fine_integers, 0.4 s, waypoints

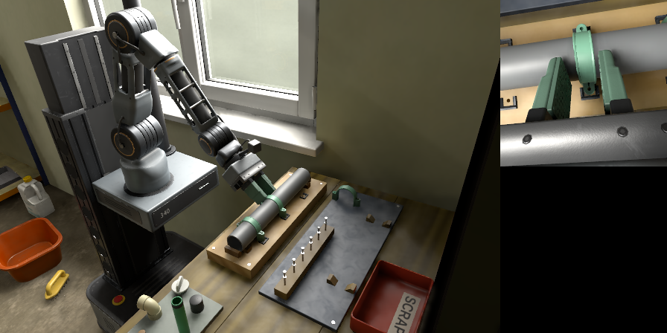R 491 41 67, 79 -2 -61, 4 -100 8, 30. Base. Camera 961 -568 612, -55 66 -51, 79 61 -7
49110,4083,6718,27681,1088,13593,2957,0,0,0

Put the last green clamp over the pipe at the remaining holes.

49626,4832,10402,27682,1085,13589,2966,3,0,1
